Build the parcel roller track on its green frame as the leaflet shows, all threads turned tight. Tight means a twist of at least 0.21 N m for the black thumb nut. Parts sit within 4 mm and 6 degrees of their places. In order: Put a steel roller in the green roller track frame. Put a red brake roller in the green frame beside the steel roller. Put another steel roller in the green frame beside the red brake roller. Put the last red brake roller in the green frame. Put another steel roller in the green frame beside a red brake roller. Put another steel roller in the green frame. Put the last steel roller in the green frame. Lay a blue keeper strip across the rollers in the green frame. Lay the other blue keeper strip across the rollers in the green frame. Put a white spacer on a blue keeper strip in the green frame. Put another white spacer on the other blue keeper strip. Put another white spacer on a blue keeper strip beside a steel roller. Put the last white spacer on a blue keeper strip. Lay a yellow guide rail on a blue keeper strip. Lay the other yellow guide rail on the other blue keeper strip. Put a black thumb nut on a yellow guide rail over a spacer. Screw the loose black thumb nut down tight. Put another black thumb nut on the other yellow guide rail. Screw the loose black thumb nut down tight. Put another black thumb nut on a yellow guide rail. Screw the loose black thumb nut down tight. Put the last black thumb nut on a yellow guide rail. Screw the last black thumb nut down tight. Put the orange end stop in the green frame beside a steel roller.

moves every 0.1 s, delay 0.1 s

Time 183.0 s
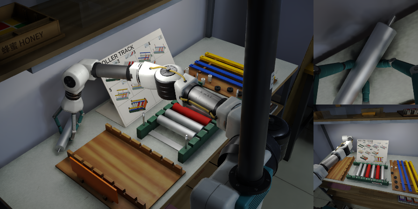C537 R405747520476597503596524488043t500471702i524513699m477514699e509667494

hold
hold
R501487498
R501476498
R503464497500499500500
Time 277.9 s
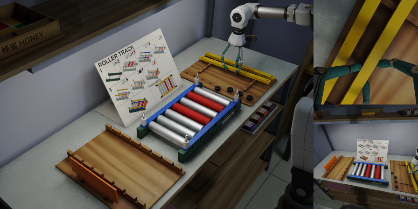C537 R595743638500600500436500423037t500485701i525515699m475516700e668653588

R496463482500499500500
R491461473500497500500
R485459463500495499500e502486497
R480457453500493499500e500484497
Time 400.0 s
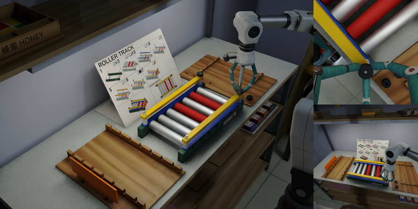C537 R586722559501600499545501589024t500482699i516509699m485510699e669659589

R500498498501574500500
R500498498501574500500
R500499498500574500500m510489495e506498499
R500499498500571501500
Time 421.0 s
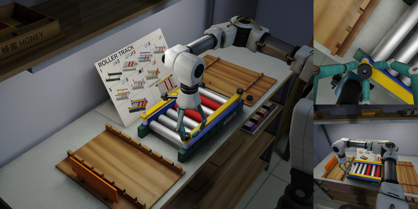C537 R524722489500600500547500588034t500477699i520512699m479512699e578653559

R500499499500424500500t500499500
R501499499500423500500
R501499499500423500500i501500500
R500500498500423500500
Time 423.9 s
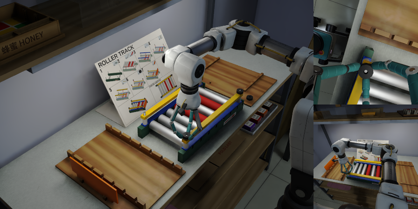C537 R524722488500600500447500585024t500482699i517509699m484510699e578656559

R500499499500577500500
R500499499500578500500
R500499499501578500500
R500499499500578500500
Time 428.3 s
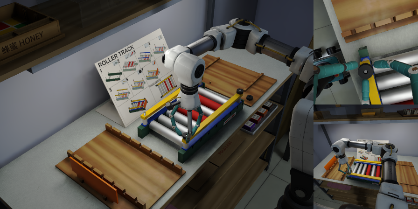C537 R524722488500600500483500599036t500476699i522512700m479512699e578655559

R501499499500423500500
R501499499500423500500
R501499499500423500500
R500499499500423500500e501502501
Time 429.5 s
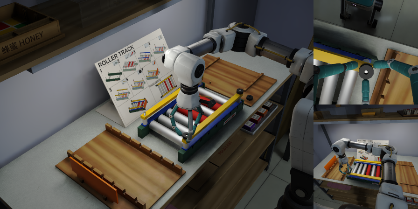C537 R524722488500600499419500441036t500476699i522512700m479512699e577659559

R500499499501501500500t500502500i497499500m503499500
R500498499501503500500t500504500i495497500m504498500
R499498498500506500500t500504500m504498500
R500499498500512500500t500504500i497498500m504498500
R500499499500531500500t500503499i495497498m505497498
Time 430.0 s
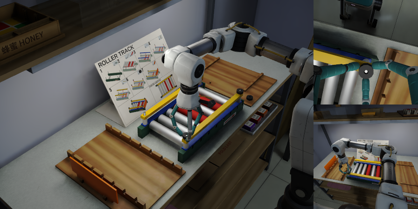C537 R524722488500600500417500445028t500480699i518510700m483510699e577658558

R500500499500552500500t500507498i490495496m509495497
R500499499500568500500i489496496m508494497
R500499499500575501500
R500499499500577500500
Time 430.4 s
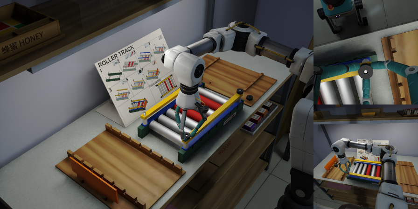C537 R524722488500600499400500500024t500481699i517508699m485510699e577658559

R500499499500577500500i489498497m508494497
R500499499500577500500t500506498
R500499499501577500500m508493497
R500499499500577500500i488498497e502492501
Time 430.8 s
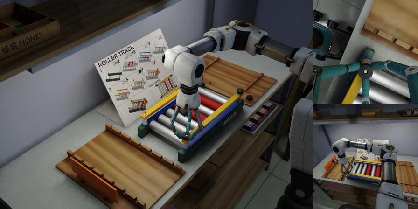C537 R524722488500600500437500578024t500481699i517508699m484509699e578657559

R500499499500577500500t500507498m509493497
R501499499500578500500t500508498i488497496m511493496
R501499499500578500500t500506498i491498497m509494497
R501499499500577500500i489497497m510494497
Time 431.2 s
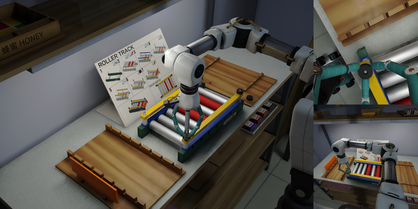C537 R524722488500600500522500598024t500481699i516508699m484509699e578654559

R501499499500577500500t500507498m510493496
R500499498500577500500
R500499498500577500500
R500499498501577500500t500505498i491498497m508495497
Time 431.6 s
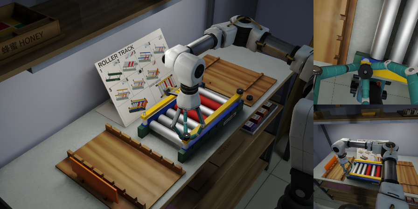C537 R524722488500600500590500544024t500481698i516508699m484509699e578652559

R500499498500577500500t500505499
R500499498500577500500e501488498
R500499499500578500500m508494497
R500499499500578500500
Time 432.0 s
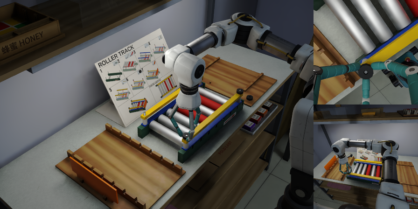C537 R524722488500600500591500458024t500482699i516509699m484510699e578649558

R500499498500577500500
R500499498500577500500
R500499499500577500500
R500499499500577500500
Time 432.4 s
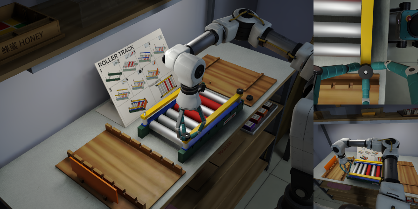C537 R524722488500600500524500403024t500482699i516509699m484510699e579645558

R500499499500573500500i489498497m509493497
R500499499500553500500t500506498i487497496m510492496
hold
Rt500507498i486496496m512491496
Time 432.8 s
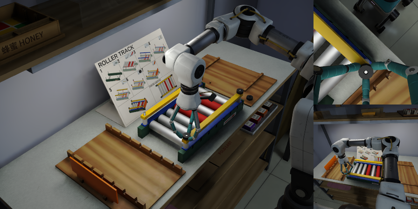C537 R524722488500600500451500413024t500482698i516509699m484510699e579642557

Rt500508498
hold
hold
R499499499500495500500t500504499i493498498m506496498
R499499499500486500500t500499500i500499500m500499500
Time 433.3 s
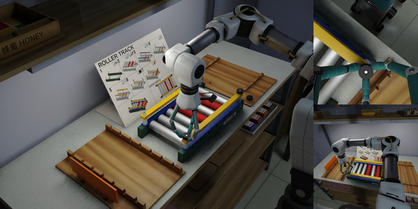C537 R524722488500600500447500415024t500482698i516509699m484510699e580641557

R499499499500466500500i501500500m499500500
R500499499500445500500t500499500i501501500m499501500
R500499498500431500500t500499500i501501500m498502500
R501499498500425500500t500497500i502501500m498502500
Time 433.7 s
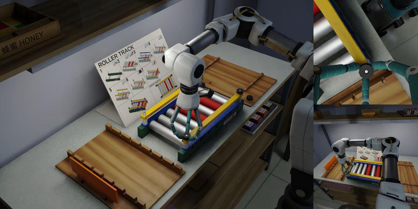C537 R524722488500600500487500401028t500480699i518511699m482510699e579643558

R501499498501424500500t500498500
R501500499501423500500i502501500m498501500
R500500498501423500500t500499500
R500500498500423500500t500498501
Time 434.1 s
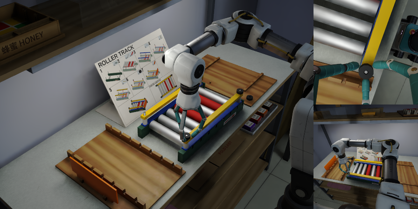C537 R524722488500600500568500427033t500478699i520512700m480512699e579647558

R500499498500423500500
R500499499500423500500m499500500
R501499499500423500500t500499500
R500499499500423500500e500507502
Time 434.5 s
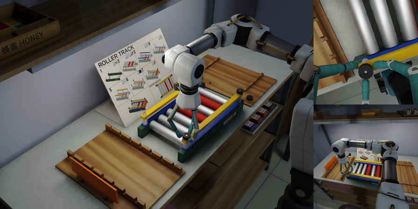C537 R524722488500600500600500496035t500476700i521512700m479512699e578651558

R500499499500423500500
R500499499500423500500
R501499498500423500500
R501499498500423500500
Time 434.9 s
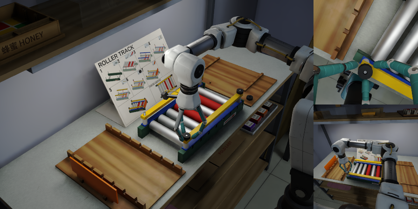C537 R524722489500600500557500582036t500475700i521512700m479512699e578653559

R500499498500423500500
R500499499500423500500
R500500499500423500500
R500500499500423500500
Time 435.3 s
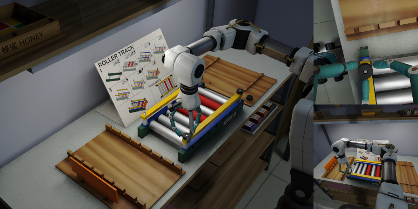C537 R524722488500600500472500596036t500475700i521512700m479512699e577655559

R500499498500423500500e501503501
R500499498500423500500
R500499498500423500500
R500500499500423500500
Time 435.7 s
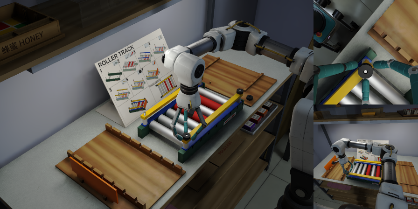C537 R524722488500600500408500538036t500475700i521512700m479512699e577657559

R500499499500423500500
R501499499500427500500
R501499498500448500500
R500499498500471500500
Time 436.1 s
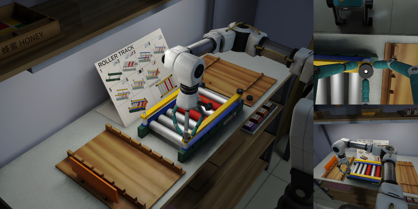C537 R524722488500600500407500463036t500475700i521512700m479512699e577658559

hold
hold
hold
hold
R501499499501502500500t500505500i495498500m504498500
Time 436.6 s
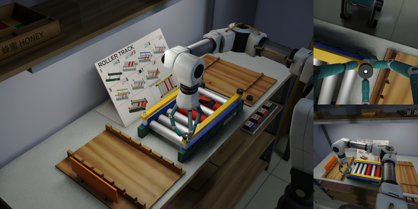C537 R524722488500600499420500441036t500475700i521512700m479512699e577659559

R501499499501504500500
R501499499500507500500t500505500i496497500m504498500
R500500499500512500500t500503499i497498499m503499499
R500500499500529500500t500506498i492495497m508496498
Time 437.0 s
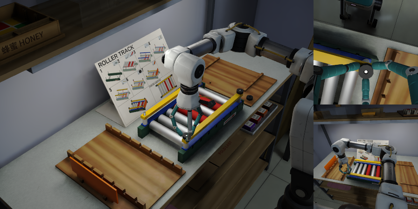C537 R524722488500600500417500445027t500481700i517510700m482510699e577659558

R500500498500549500500m507496498
R500499498500564500500t500505498i490496497m506495498
R500499498500570500500t500506498i489496497m506495498
R500499499500571500500i490496497
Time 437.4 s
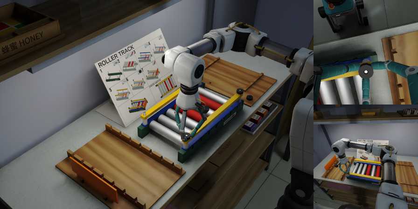C537 R524722488500600500400500497024t500481699i517509699m484509699e577658559

R500499499500571500500m507496498
R500499499500572500500e502494502
R500499499501572500500
R500499499501572500500
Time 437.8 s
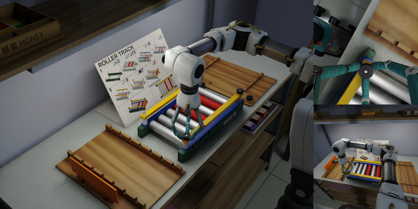C537 R524722488500600499430501571024t500481699i516509699m484509699e578657559

R500499499500572500500t500507498m508496497
R500499499500572501500t500508498i488495496m509495497
R500499499500572500500t500507498i490496497m508496497
R500499499500572500500t500508498i488495496m509495497
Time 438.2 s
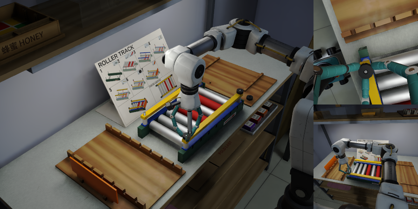C537 R524722488500600500506500600024t500481699i516509699m484509699e578655559

R500499499500572500500t500509497i487494495m511495496
R500499499500572500500t500506499i491496497m507497498
R500499499500572500500t500507498i490496497m508496497e501490499
R500499499500572500500t500508498i489495497m509495497
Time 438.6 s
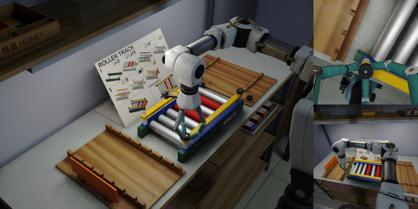C537 R524722488500600500571500571024t500481699i516509699m484509699e578653559

R500499499501572500500t500506498i491496497m508496497
R500499499501572500500
R501499499500572500500
R501499499500572500500
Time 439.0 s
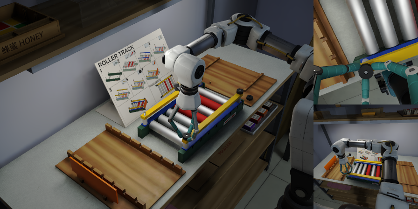C537 R524722488500600500599500485024t500482699i516509699m483509699e578650558

R501499499500572500500
R500499499500572500500
R500499499500572500500t500507498i489494496m510495497
R501499499500572500500t500505499i491495497m508496498
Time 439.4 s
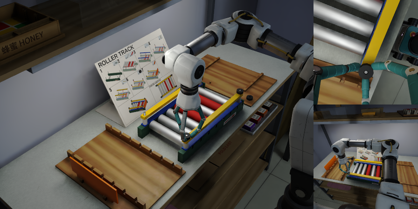C537 R524722488500600500555500417024t500482698i516509699m484509699e579647558

R501499499500572500500
R501499499500572500500
R500499499500568500500
R500499498500548500500
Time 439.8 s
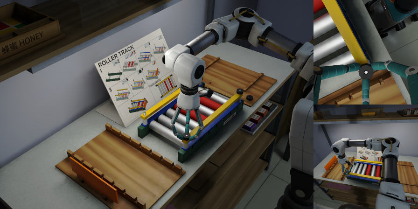C537 R524722488500600500475500403024t500482699i516509699m484510699e579644558

R500499498500526500500
hold
hold
hold
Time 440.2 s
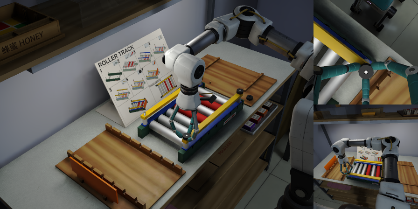C537 R524722488500600500446500416024t500482699i516509699m484509699e579642557

hold
R500499499500495500500t500503499i495498499m504498499
R500499499500486500500t500501500i500500501m501500500
R500499499500466500500t500499500i501500500m499501500
R501499498500446500500t500498500i501500500m499501500
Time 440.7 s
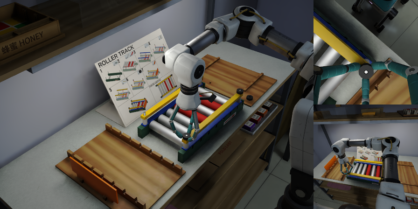C537 R524722488500600500454500411026t500481699i517510700m483509699e579643557

R501500498500432500500t500497500i502500499m499502500
R501499499500427500500t500497500i502501499m498501500
R500499499501425500500i503501500m498501500e499510502
R500499499501425500500t500498500i502502500m498501500
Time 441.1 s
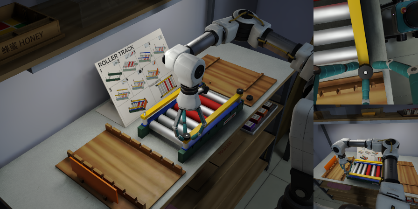C537 R524722488500600500527499404032t500478699i520511699m481511699e579646558

R500499498501424500500
R500500498500424500500t500498500m499501500
R500500498500424500500
R500499499500424500500
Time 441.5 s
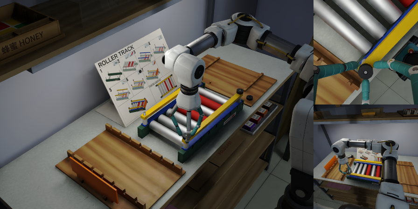C537 R524722488500600500591500459036t500476699i521512699m479512699e578649558

R501499499500424500500m499500500
R500499499500424500500
R500499499500425500500e500505501
R500499498500425500500
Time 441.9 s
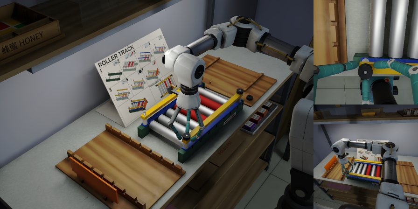C537 R524722488500600500589500545037t500475699i521512699m478512699e578652559

R501499498500424500500
R501500498500424500500
R500500499500424500500
R500499499500425500500
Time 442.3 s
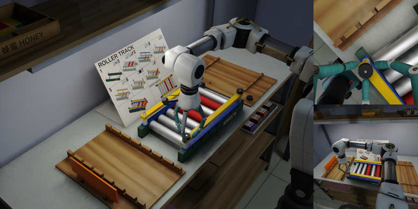C537 R524722488500600500523500597037t500475699i521512699m478512699e578654559

R500499499500424500500
R500499498500424500500
R500499498500424500500
R500499498500425500500
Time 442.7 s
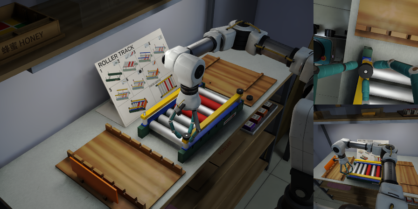C537 R524722488500600500440500580037t500475699i521512699m478512699e578656559

R500499499500425500500
R500499499500428500500
R500499499500448500500
hold
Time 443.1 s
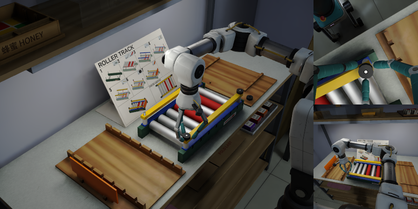C537 R524722488500600500400500507037t500475699i521512699m478512699e577658559

hold
hold
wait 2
R500500498500501500500t500504500i496498500m504498500
R500500498500503500500
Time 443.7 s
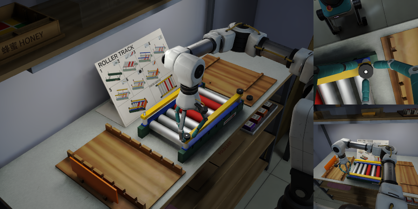C537 R524722488500600500400500492037t500475699i521512699m478512699e577659559

R500500498500506500500t500504500m504498500
R501499499500512500500t500504500i497498500m503498500
R501499499500530500500i496497499m505497499
R500499499501551500500t500506498i491495497m509495497e502495502
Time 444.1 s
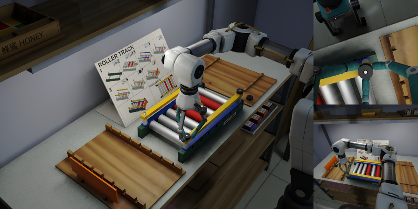C537 R524722488500600499400500499027t500480699i517510699m483510699e577659559

R500499499501566500500i490496497
R500499499501572500500t500507498i488496497m509493497
R500499499500574500500i488497497
R500499499500574501500
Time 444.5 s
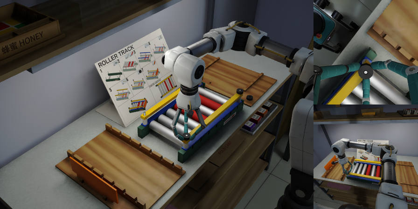C537 R524722488500600500420500560024t500481699i517508699m485510699e577657559

R500499499500574501500
R501499499500574500500
R501499499500575500500e502493501
R501499499500575500500
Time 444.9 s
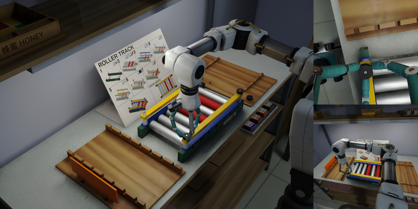C537 R524722488500600500493500600024t500481699i516508699m484509699e578656559

R501499498500575500500
R500499498500574500500i488498496m510493496
R500499498500574500500t500508498i487498496m510492496
R500499498500570500500
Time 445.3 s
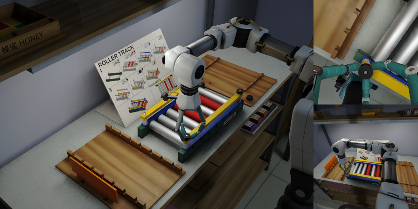C537 R524723488500600500571500570024t500482699i516508699m484509699e578653559

R501499498500551500500t500506499i488498497m509493497
hold
Rt500506498i487498496m509491496
Rt500508498i485498496m510490496
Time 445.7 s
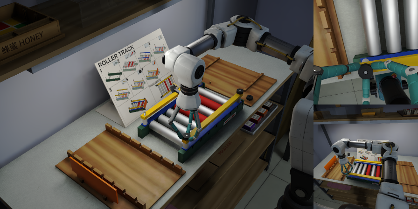C537 R524723488500600500599500514024t500482699i517508699m485510699e578652559

Rt500509497i483498495m512490495
Rt500510497i482497495m512489495
R500499498500501500500t500520493i470490488m525482488
R500498498500502500500t500534485i453480476m542472476
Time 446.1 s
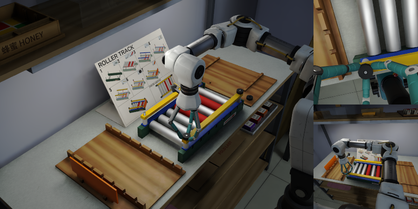C537 R524723488500600500599500512023t500482699i516508699m485510699e578652559

R500498498500505500500t500541480i445476467m550467467
R500498498500509500500
R501498498500514500500m550466466
R501497498500519500500i445477467m550465466
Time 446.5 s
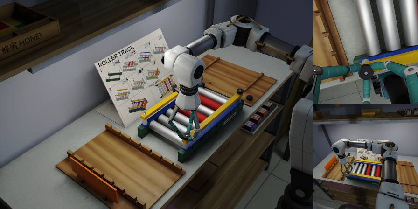C537 R523723488500600500600500505021t500484697i515507699m485511699e578652558

R501497498500522500500i445478467
R501497498500524500500
R501497498500525501500
R501497498501525501500t500538482i444479467m549464466
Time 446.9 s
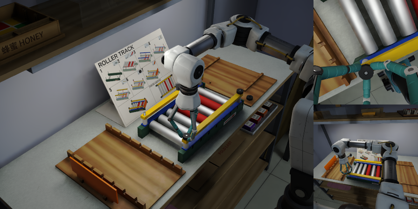C537 R524723488501600500598499481021t500484697i515507699m486511699e578651558

R501497498501525500500
R501497498500525500500i443480466m549463466e501495500
R501498498500525500500
R501497498500525501500
